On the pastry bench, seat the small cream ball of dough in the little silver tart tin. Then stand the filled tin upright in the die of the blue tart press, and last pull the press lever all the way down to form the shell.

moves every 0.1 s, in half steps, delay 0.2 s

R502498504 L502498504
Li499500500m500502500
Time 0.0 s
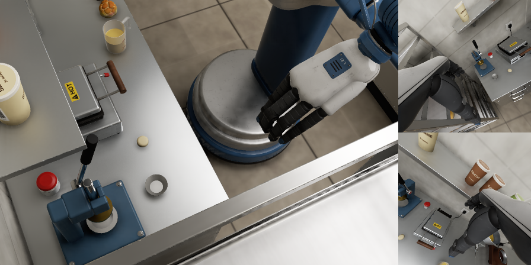C564 R446699447500600501411501455136t521485675i530648677m506649678r482650673l460647646e462674568 L571699366500600500590500544136t521515675i530352677m506351678r482350673l460353646e673719381

Li497500500m500527498r500515502l500503502
L502496504i494500500m500563479r501559491l502531509
Li493500499m502576446r502583458l509576494
Lm503553440r503568425l510585454
Lm502521459r502529436l506552436
Lm501504485r501505468l501513452
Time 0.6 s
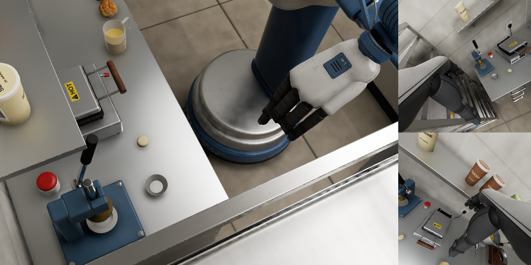C564 R446699447500600501411501455136t521485675i530648677m506649678r482650673l460647646e462674568 L571699366500600500590500544103t521516675i523355677m507428638r484429644l467415649e673719381

Lm501501491l500498483
Lr501500497l501500495
Lm500500495l501500497
Lr500500499l501500497
hold
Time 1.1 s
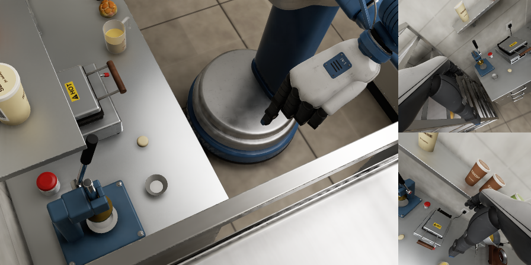C564 R446699447500600501411501455136t521485675i530648677m506649678r482650673l460647646e462674568 L571699366500600500590500544097t521516675i522357678m509438607r486443594l470446588e673719381

Ll500499498
Re501504490 Le492504495
hold
hold
hold
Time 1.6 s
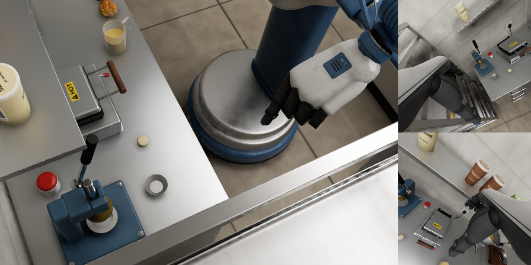C564 R446699447500600501411501455136t521485675i530648677m506649678r482650673l460647646e461674568 L571699366500600500590500544097t521516675i522357678m509438605r486443594l469445585e672720381

Re503502490 Le492504495
hold
hold
hold
Re501504490 Le492504497
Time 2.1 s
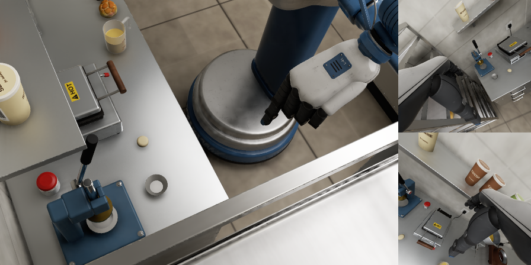C564 R446699447500600501411501455136t521485675i530648677m506649678r482650673l460647646e462674568 L571699366500600500590500544097t521516675i522357678m509438605r486443594l469445585e672721381

hold
hold
hold
Re501504490 Le492504497
hold
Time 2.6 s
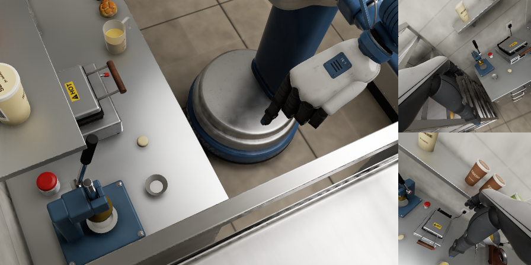C564 R446699447500600501411501455136t521485675i530648677m506649678r482650673l460647646e462674568 L571699366500600500590500544097t521516675i522357678m509438605r486443594l469445585e671721380

hold
L500498504
Re503502490 Le492504497
hold
hold
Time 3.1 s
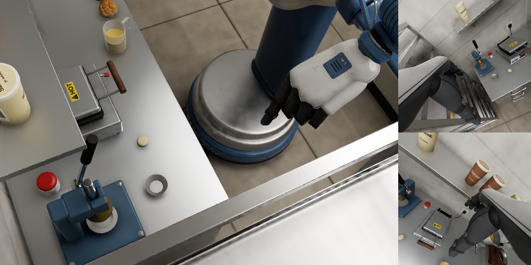C564 R446699447500600501411501455136t521485675i530648677m506649678r482650673l460647646e461675568 L571699366500600500590500544097t521516675i522357678m509438605r486443594l469445585e669722380

Re501504490 Le492504497
hold
hold
L490512501500494502500t500498501i500501500e492516497
L478530496501488506500t500495501i500504500
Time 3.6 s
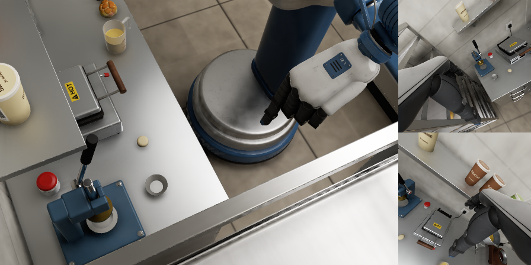C564 R446699447500600501411501455136t521485675i530648677m506649678r482650673l460647646e461675568 L571699366500600500590500544097t521516675i522357678m509438605r486443594l469445585e668723379

L463550492503482510500t500491502i500506500
L453570488503476514500t500489501i500505499
L447578487502470516500t500489500i500505498
L443582489504468518500t500494499i500506499
L442584493502468518500t500495499i500507500
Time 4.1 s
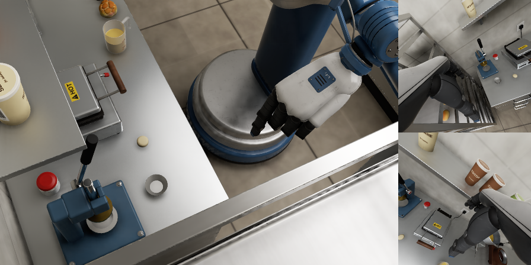C564 R446699447500600501411501455136t521485675i530648677m506649678r482650673l460647646e461674568 L561712363491600502581506558079t522504678i522368679m509438605r486443594l469445585e666737380

L442586497502468518500t500493500i500509500
L444584501502468520500t500491500i500510500
L445584505502468520500t499490500i499509500e505546513
L447586511502466518500t500489500i500504500
L448588517502466518500t500501500
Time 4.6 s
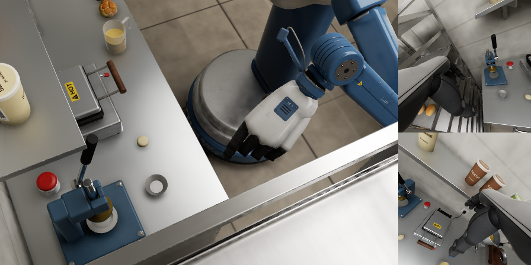C564 R446699447500600501411501455136t521485675i530648677m506649678r482650673l460647646e461674568 L544735361475597501559514580061t522492677i522381678m509438605r486443594l469445585e666751383

L449584525502468520500t500498500i500505500m500500498r500499498l501499498
L451586534504468520500t500500499i500501500m500500501r500499500l501500500
L454580536502470518500t500496500m500500501
L460572538502472516500t500499500i500499500r500500501e481486488
L466566539503474514500t500496500i500504499m500500498r500500498l500500499e469508489
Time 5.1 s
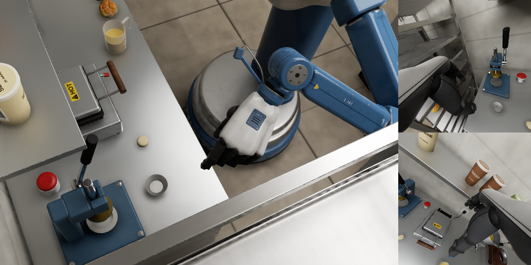C564 R446699447500600501411501455136t521485675i530648677m506649678r482650673l460647646e461675568 L529759366460591495529518594053t521486676i522386678m509438605r486442593l470444584e665756384

L470560539503478512500t500498500i499500500m500500499r500501500l500500499e452546498
L472556542503480510500t500497500i500501500
L469560547503478512500t500499500i500498500m500500501r500500501l500500501
L466572559505474514500
L463578569505472514500
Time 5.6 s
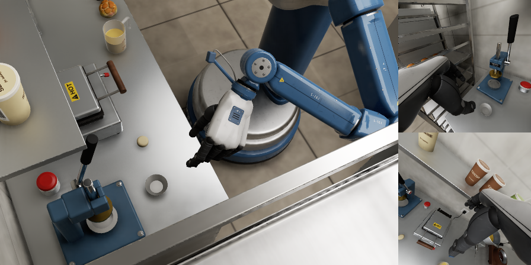C564 R446699447500600501411501455136t521485675i530648677m506649678r482650673l460647646e462675568 L520776375451586487504517598049t521482677i521386678m509438605r486443593l470445584e653769384

L463578573503472514500
L465576577503472514500e418608563
L466576579505472514500e421598569
L468574579505472514500e427592575
L470576580505472514500e432586580
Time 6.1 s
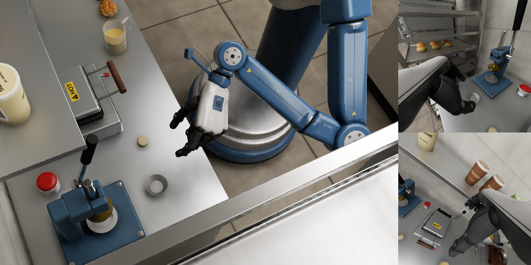C564 R446699447500600501411501455136t521485675i530648677m506649678r482650673l460647646e462674568 L510796393443579476476512596049t521482677i521385678m509438605r486443594l469445585e631799399

L471574578505474513500e441586595
L471574574503476512500e451590616
L474572560503480510500e471582622
L480566540501486506500e489566614
L488554521502492504500e505548595
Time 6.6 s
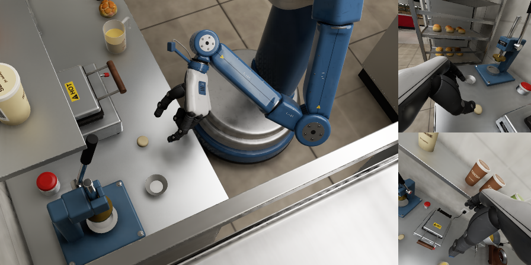C564 R446699447500600501411501455136t521485675i530648677m506649678r482650673l460647646e462675567 L501816412440572465453504588049t521482677i521385678m509438605r486443594l469445585e618822427

L495542510e511536575
L498526502e510522547
hold
hold
hold
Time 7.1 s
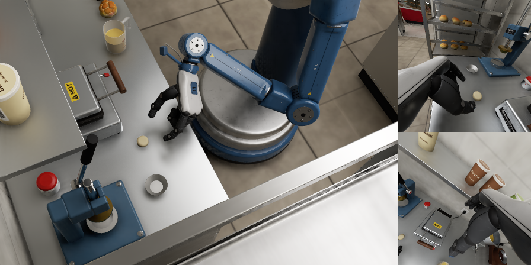C564 R446699447500600501411501455136t521485675i530648677m506649678r482650673l460647646e462675567 L498828416441571463448502585049t521482677i521385678m509438605r486443594l469445585e620830444

hold
hold
hold
L504496504
hold
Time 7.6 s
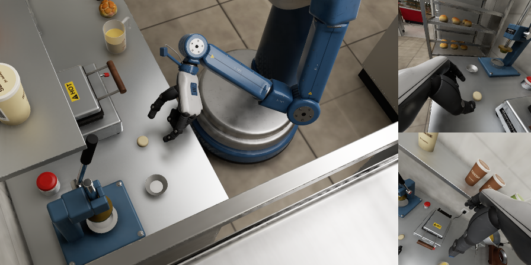C564 R446699447500600501411501455136t521485675i530648677m506649678r482650673l460647646e462675567 L498828416440571462448502585049t521482677i521385678m509438605r486443594l469445585e620830444

L502496502
hold
hold
L490506497t500498500i500502500e490508521
L479514492t500494500i500506500e484516545
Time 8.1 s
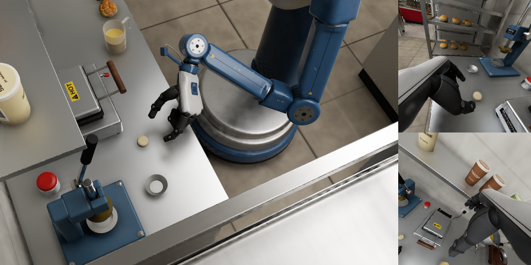C564 R446699447500600501411501455136t521485675i530648677m506649678r482650673l460647646e462675567 L499828416440571462448502585049t521482677i521385678m509438605r486443594l469445585e620830444

L467524487t500491500i500509500e478520562
L459532482t500496500i500500501e473516552
L461534482t500497500i500503500m500500499r500500498l501500499
L467530485t500501500i500502500m500500501r499500500l501500500
L477524490t500497500i500506500r500500501
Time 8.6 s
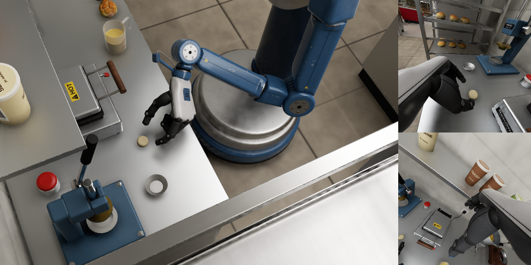C564 R446699447500600501411501455136t521485675i530648677m506649678r482650673l460647646e462675567 L491834412441572463448502585039t522475677i521390678m509438605r486443594l469445585e615834455

L486520495t500498500i500502500m500500501r500500501
Lt500494499i500505499m500500496r500499497l500500497
L500500502t500498500i500502500m500500499r500500499l501500500
Lt500498500i500503500l501500500
Lt500497500i500504500m500500498r500500498l500499498
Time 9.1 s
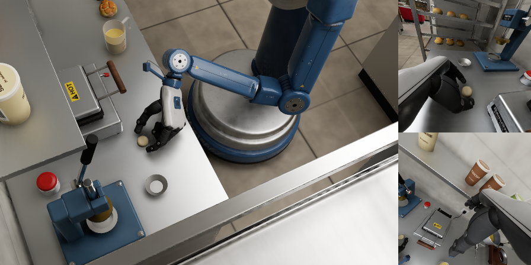C564 R446699447500600501411501455136t521485675i530648677m506649678r482650673l460647646e462675567 L486840409441571462448502585032t522471676i522397678m509438604r486443592l470444583e614834455

Lt500498500i500502500m500500501r500500501l500500501
L500498502t500496500i500504500
L500500502t500497500i500505500
Lt500496500
Lt499497500i499505500
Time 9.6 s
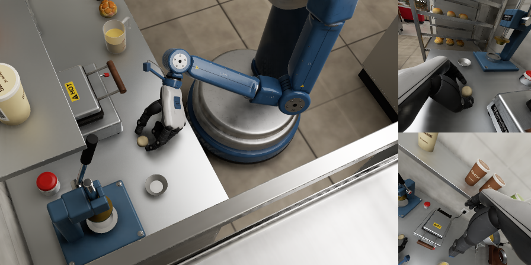C564 R446699447500600501411501455136t521485675i530648677m506649678r482650673l460647646e462675567 L486840409441571462448502585025t522467676i522401678m509439605r486443594l470445585e614834455

Lt499497500i499505500
Lt500497500i500505500
Lt500496500i500506500
Lt500499500i500503499
Lt501496499i501506498m500500499r500500498l500500498
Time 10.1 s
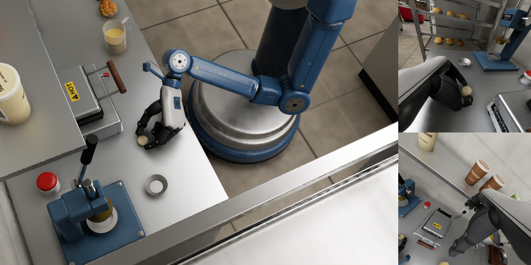C564 R446699447500600501411501455136t521485675i530648677m506649678r482650673l460647646e462675567 L486840409440571462448502585019t521463677i522407679m509439605r486443594l470445585e614834455

Lt501492498i501509497m500500495r500500496l501500496
Lt501490498i501509498r500500496l501499496
Lt501490498m500500495r500500496l501499496
L502494502m500500496r500500496l501499496
L504480498i501508498m500500496r500499496
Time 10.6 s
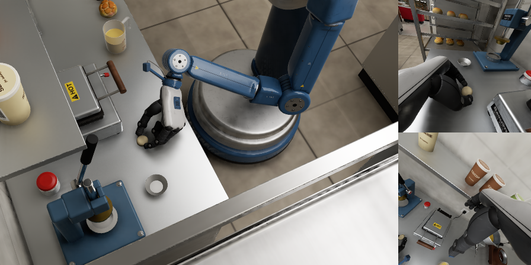C564 R446699447500600501411501455136t521485675i530648677m506649678r482650673l460647646e462675567 L486840409441571462448502585017t522462676i522410678m509438600r486443589l470444580e614834455

L509464489m500500496r500499496l500499497e494494483
L519448474t500490498i501509498m500500496r500499496l500499497e497492472
L530440459500498500500m500500496r500499496l500499497e501490466
L542448440500496500500m500500496r499499497l500499497e512488463
L549464426500494500500e522488462
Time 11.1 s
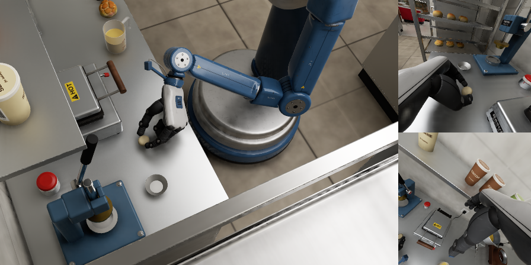C564 R446699447500600501411501455136t521485675i530648677m506649678r482650673l460647646e462675567 L489832405440571462448502585015t521461676i522410678m509438594r486442583l470442575e614832450

L552480420500492500500t501491498m500498498r499498498l500499498e530488463
L549486422498492500500e529488467
L544488434498492500500e527488472
L537490447498494500500e520490478
L526492462498496500500e511492485
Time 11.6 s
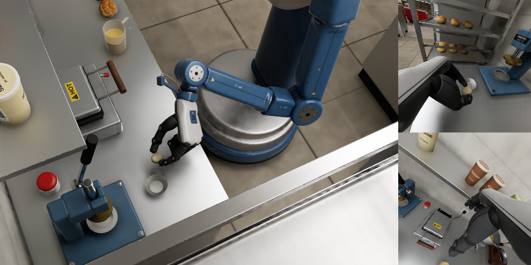C564 R446699447500600501411501455136t521485675i530648677m506649678r482650673l460647646e462675567 L501825385443571459443501582015t521460676i522410678m509436590r485440580l469441572e623829441

L518494476e505496488
L511494489e499498494
Le494498497
L502498502500498500500
hold
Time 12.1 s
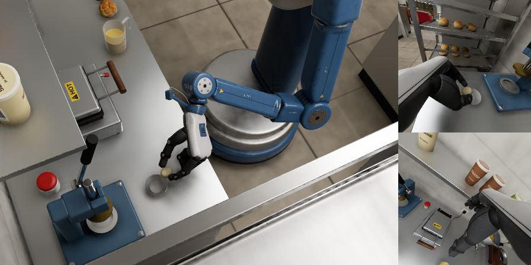C564 R446699447500600501411501455136t521485675i530648677m506649678r482650673l460647646e462675567 L507824376443571458441502581015t521460676i522411678m509436590r485440580l469441572e626828439

hold
hold
L488506495
L477516486
L470526481
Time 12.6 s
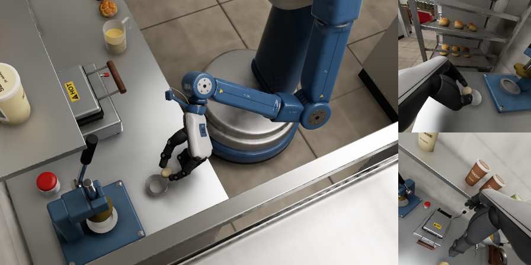C564 R446699447500600501411501455136t521485675i530648677m506649678r482650673l460647646e462675567 L507824376444571457441502581015t521460676i522411678m509436590r485440580l469441572e625828439

L470528481e476498494
L479530486e484498495
L491528491e494500499
L498522498
L500514502
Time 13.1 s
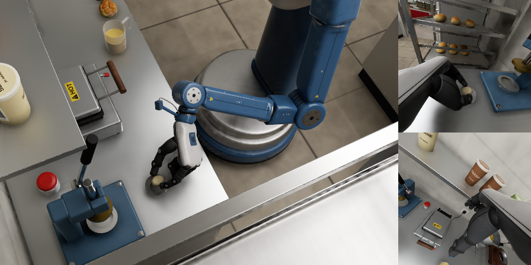C564 R446699447500600501411501455136t521485675i530648677m506649678r482650673l460647646e462675567 L499833371444571457441502580015t521460676i522411678m509436590r485440580l469441572e621828439

L502506504
hold
hold
L500498502
Lt501494499i501506499m500500499r500499499
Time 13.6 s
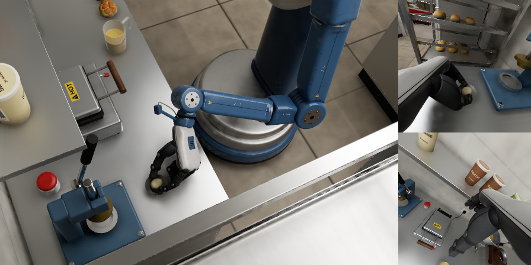C564 R446699447500600501411501455136t521485675i530648677m506649678r482650673l460647646e462675567 L499836371444571457441502581015t521460676i522411678m509436590r485440580l469441572e622828439

L502494504t500498500i500502500m500500499
L503492506t500501500i500499500m500500501r500501500
L504492504m500500501r500501500
L502494502t500501500
L500492502t500501500i500499500
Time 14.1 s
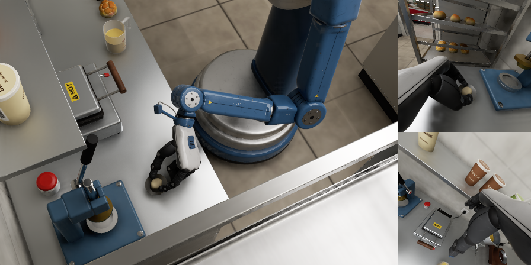C564 R446699447500600501411501455136t521485675i530648677m506649678r482650673l460647646e462675567 L499835371444571457441502581017t521461676i522409678m510436590r486440580l469441572e622828439

L500490502t500503500i500497500
L504490504t501507500i500491500m500500503r500501502l501502503
L505490507t501510500i500489500m500504506r500502509l501503508
L509490509t500511500i500488500m499502511l500501506
L509492509t500511500i500489500m499501510r500501504l500501503
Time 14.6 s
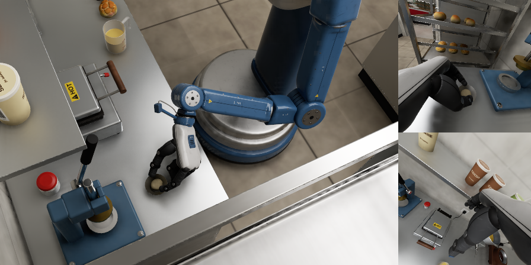C564 R446699447500600501411501455136t521485675i530648677m506649678r482650673l460647646e462675567 L500833372444571457441501581029t522469676i522400678m510438593r486442583l469443575e622828439

L509494509t500511500i500489500m500499508r500500503l500500502
L507496507t500511500i500489500m500499504r500500503l500500504
Lt500509500i500491500r500499504
L502496502t500505500m500500501r500500503l501500502
Lt500501500r500500503l501500502
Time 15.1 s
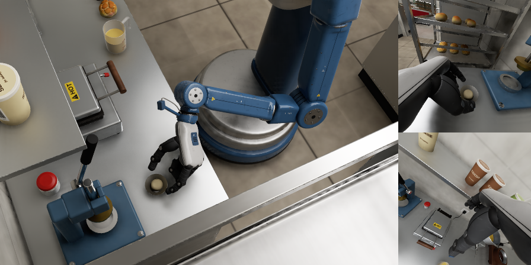C564 R446699447500600501411501455136t521485675i530648677m506649678r482650673l460647646e462675567 L502833373444571457441502581052t521485676i522384678m509438605r486443590l469444582e623829440

Ll501501501
L500500502l501501501
L494510497l501501501e493498493
L488520495
L489524493
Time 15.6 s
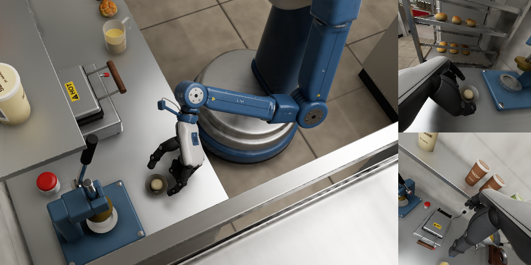C564 R446699447500600501411501455136t521485675i530648677m506649678r482650673l460647646e462675567 L501833373444571457441501581056t521487676i522380678m509438605r486443594l470444584e623828440

L490520495
L494510499
hold
hold
L502498502
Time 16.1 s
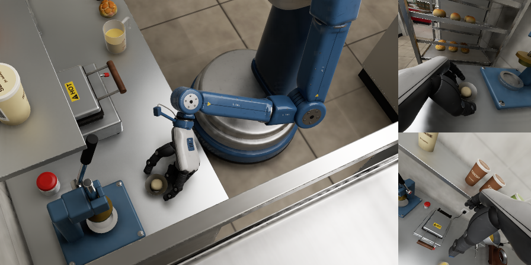C564 R446699447500600501411501455136t521485675i530648677m506649678r482650673l460647646e462675567 L499838371444571457441502581056t521487676i522380678m509438605r486443594l470445585e622829440

Lt500497500i500501500
Lt500494500i500505500
L502498502t500491500i500508500
Lt500495500i500510500
Lt500496500i500505500
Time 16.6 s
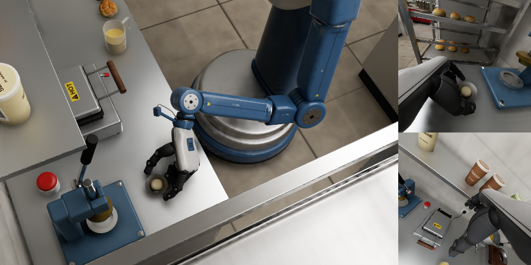C564 R446699447500600501411501455136t521485675i530648677m506649678r482650673l460647646e462675567 L499839371444571457441502581051t522483676i522384678m509438605r486443594l470445585e622829440

Lt500497500i500504500
Lt499500500i500502500
Lt500498500i500504499m500500497r500500497l500499498
Lm500500496r500500496l500500496
Lt500496500i500504500m500500495r500500496l500500496
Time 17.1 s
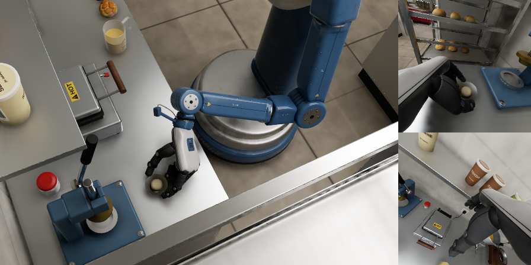C564 R446699447500600501411501455136t521485675i530648677m506649678r482650673l460647646e462675567 L499839371444571457441502581043t521479677i522391678m509438605r486443593l470444584e622829440

Lt500495500m500500496r500500496l500499497
Li500504500m500500496r500499497l500499497
Lr500499497
L500496502
L500484502
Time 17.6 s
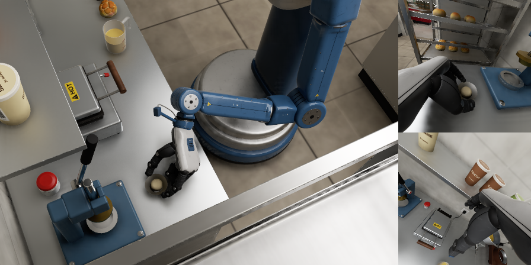C564 R446699447500600501411501455136t521485675i530648677m506649678r482650673l460647646e462675567 L499839371444571457441502581042t521479677i521391678m509438598r486442588l469443579e622829440

L496468500
L492446495e474490479
L485434489e467486471
L469438471500504500500
L454452456500506500500
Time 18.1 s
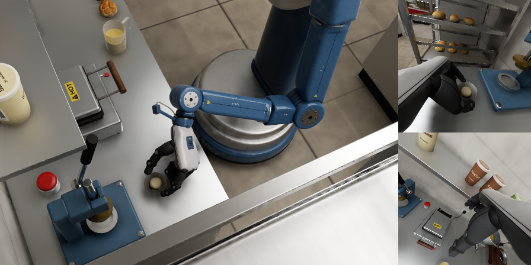C564 R446699447500600501411501455136t521485675i530648677m506649678r482650673l460647646e462674567 L497831370444571457441502581042t521479677i521391678m509438597r486442586l469443578e618827437

L447470447500508500500e447478463
L447484449500508500500e453476465
L454490456498506500500e460480474
L463492466498506502500e468484481
L472494477e475488486
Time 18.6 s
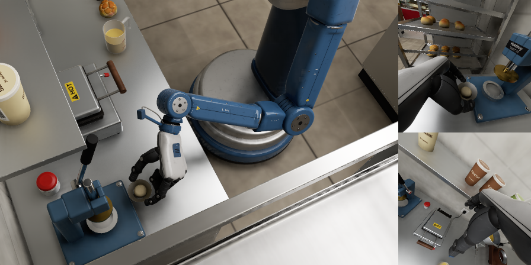C564 R446699446500600501411501455136t521485675i530648677m506649678r482650673l460647646e462674567 L484823357442571461445502584042t521479677i521391678m509438597r486442586l469443578e605822428

L481494484500504502500
L493494493
hold
hold
L484498495
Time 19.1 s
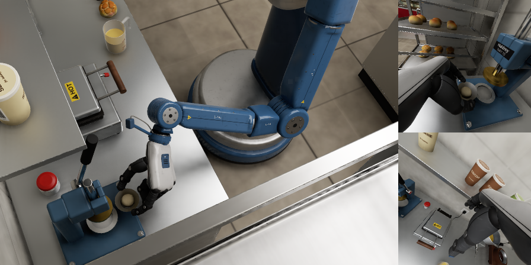C564 R446699447500600501411501455136t521485675i530648677m506649678r482650673l460647646e462674568 L478822352440571463448501586042t521479677i521391678m509438597r486442586l469443578e603820426

L467500483
L452500475
L446500471
L446498471e441474488
L450500473e447474487
